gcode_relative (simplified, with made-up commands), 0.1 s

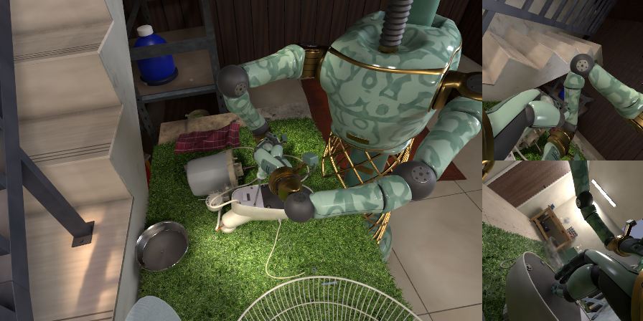R 286 -113 100, 36 35 -86, 37 79 48, 5, tips 13 32 103, 18 50 105, 4 50 105. L 298 -137 287, -95 -28 -14, -27 96 -5, 0, tips 30 -57 88, 16 -32 54, 4 -32 52. Camera 730 144 740, -52 -48 -71, -60 79 -10

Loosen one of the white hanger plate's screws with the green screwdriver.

T1 G91 G1 X-0.4 Y0.1 Z0.2 A0.0 B0.0 C0.0 S24.1
T2 G91 G1 X-1.4 Y-0.1 Z-1.8
